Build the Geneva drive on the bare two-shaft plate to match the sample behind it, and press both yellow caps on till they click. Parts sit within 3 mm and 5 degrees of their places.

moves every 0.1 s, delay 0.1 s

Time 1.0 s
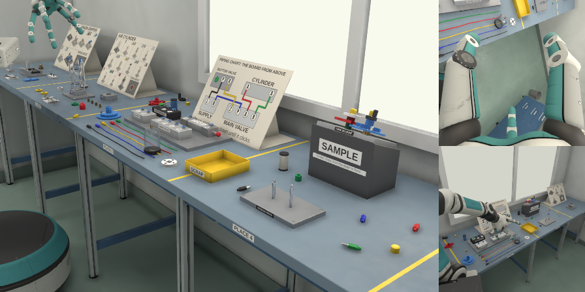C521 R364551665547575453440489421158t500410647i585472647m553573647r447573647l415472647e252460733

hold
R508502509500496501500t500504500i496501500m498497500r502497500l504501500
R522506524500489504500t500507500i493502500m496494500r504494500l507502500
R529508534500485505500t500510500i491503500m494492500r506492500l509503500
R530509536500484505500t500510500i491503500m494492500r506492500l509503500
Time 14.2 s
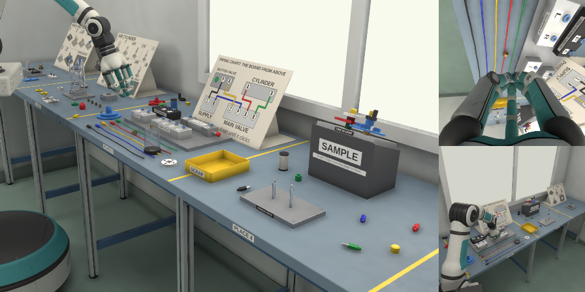C521 R413611689535593492593465493007t500489648i511497647m507510648r493510648l489496648e308496715

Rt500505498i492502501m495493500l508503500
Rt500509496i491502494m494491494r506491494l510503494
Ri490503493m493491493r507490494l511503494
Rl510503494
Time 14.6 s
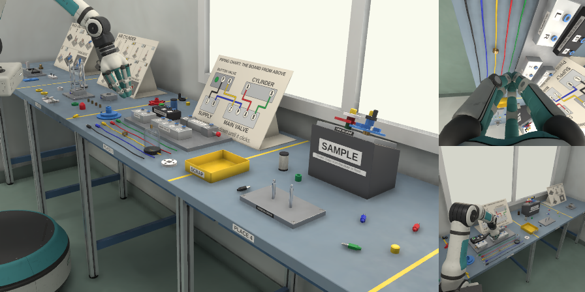C521 R413610689535593492593465493005t500490649i509497651m506509651r494508651l491497651e308496715

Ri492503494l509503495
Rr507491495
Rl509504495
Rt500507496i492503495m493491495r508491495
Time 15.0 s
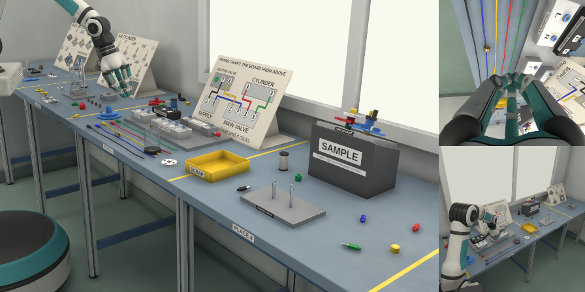C521 R413611689535593492593465493003t500491649i510497649m506509650r494508651l490497650e308496715

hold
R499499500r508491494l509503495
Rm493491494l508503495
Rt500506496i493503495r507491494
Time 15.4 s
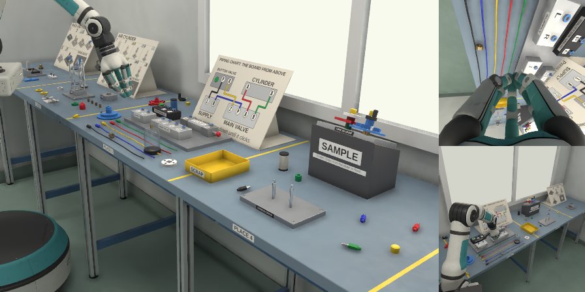C521 R413611689535593492593465493003t500492648i510498649m507509650r495508651l490498650e308496715

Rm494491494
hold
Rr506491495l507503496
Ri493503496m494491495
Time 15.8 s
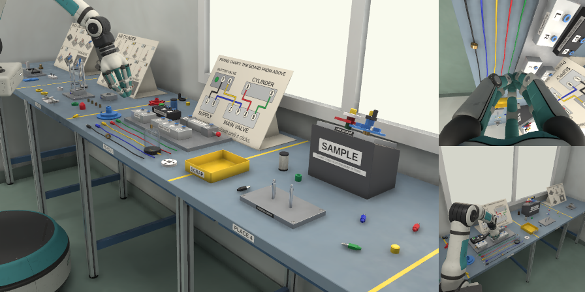C521 R413610689535593492593465493003t500491648i511498648m507508650r495508651l490498649e308496715

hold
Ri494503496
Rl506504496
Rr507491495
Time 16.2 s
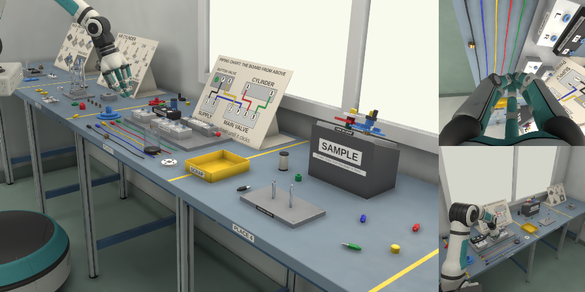C521 R413610689535593492593465493003t500491648i511497648m507508650r495508651l490497649e308496715

Ri494503496m493491495
Rt500505496i495503496m493492494l506503496
R494506494501503501500t500501497i499501497m496495495r504495495l501502497
R488515487503506503500t500490499i509498499m502504497r497505498l491498499
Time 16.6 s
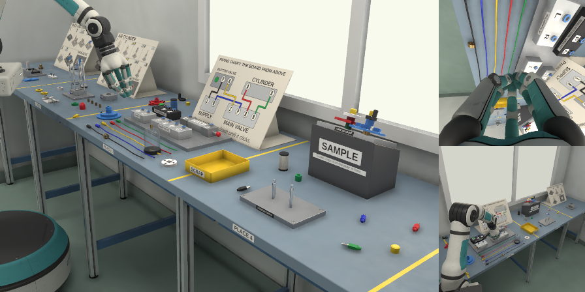C521 R412611689535593492593465492003t500491647i511498647m507508650r495508651l489498649e308496715

R483521482504509506500t500483500i517496499m508512497r491512496l482496498
R481524479505510509500t500485500i517496500m510515500r490514499l482496499
R481526479505511511500t500489500i511496500m507510499r492510498l488496499
R482528479505512511500i504498501l495498500
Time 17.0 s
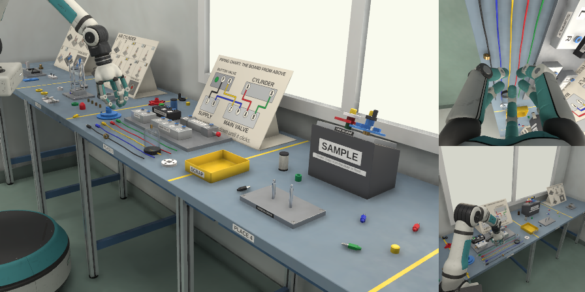C521 R405621681523597494594476477030t500476646i526494646m514519648r488518648l474494647e312499711

R484529481505511511500t500498500l500499500
R485530484504511511500i499500500r499501500l501499500
R488527488503509510500t500501500i498500500l502499500
R492521492502507508500
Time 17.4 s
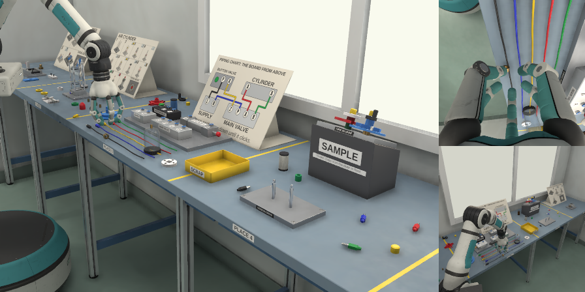C521 R398634673506600499592494460037t500472646i528493647m516521646r485521646l472492647e320506704

R496512495501504504500
Rm499500500l501500500
Ri499500500l501500500
Rl501500500
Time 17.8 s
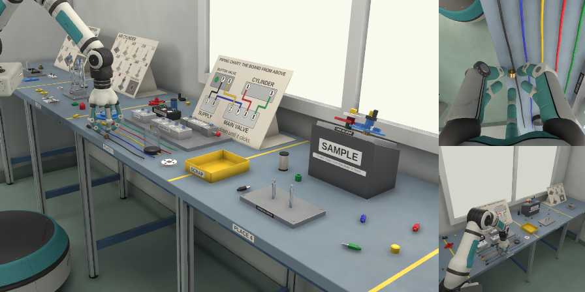C521 R397639671500600500590500456036t500473646i526493647m516521646r485521647l474492647e324511702

Ri499499500l502500500
Rl501500500
hold
Ri499500500
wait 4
R499499501
hold
R499499501
hold
hold
R499508500500501500500
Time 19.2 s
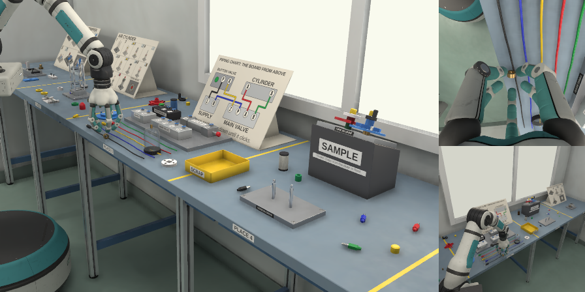C521 R397639672500600500590500456036t500473646i525492647m515521646r485521647l475492647e324510702

R498516499
R499517499
R499513500
R499507500
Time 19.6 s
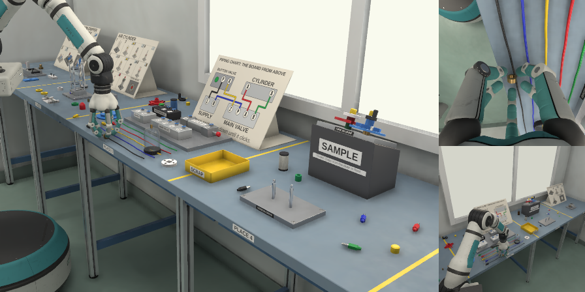C521 R396644672500600500589500455036t500473646i525492647m515521646r485521647l475492647e327513701

hold
R499499500
hold
Rt500501500i498501500m499499500r501499500l502500500
Rt500504500i495502500m497496500r503496500l505501500
hold
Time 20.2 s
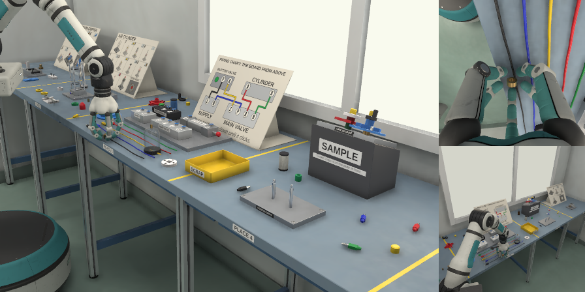C521 R396647672500600500589500455036t500474646i524492647m515521646r485521647l475492647e328514700

Rt500504500i495502500m497496500r503496500l505502500
Rt500504501i495502500m497496500r503496500l505502500
Rt500504501i495502500m497496500r503496500l505502500
Rt500505500i494502500m497496500r503495500l505502500
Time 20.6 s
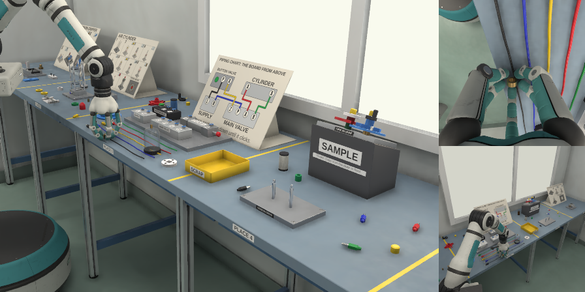C521 R396647672500600500589500455025t500478646i519494647m512517647r489516647l481494647e328514700

Rt500506500i494501500m497495500r503495500l505502500
Rt500506500i494502500m500499500r503495500l501500500
Rt500505500i494502499r503495500
Rt500506500i499501499r504495500
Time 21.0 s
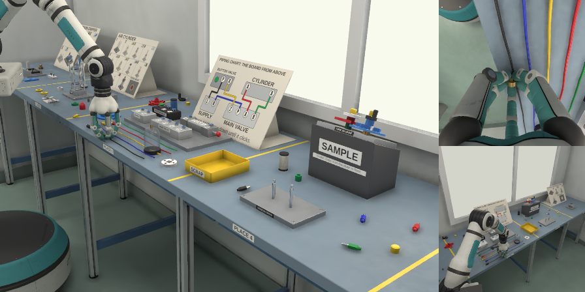C521 R396646672500600500589500455014t500485647i513495648m510514648r492511647l484495648e327514700

Rt500506499r501498499
Rt500503498i493502497m496495497r504496497l507503497
Rt500506495i488504494m493491494r506492493l512504494
Rt500508494i484504491m490488492r509487490l515505492
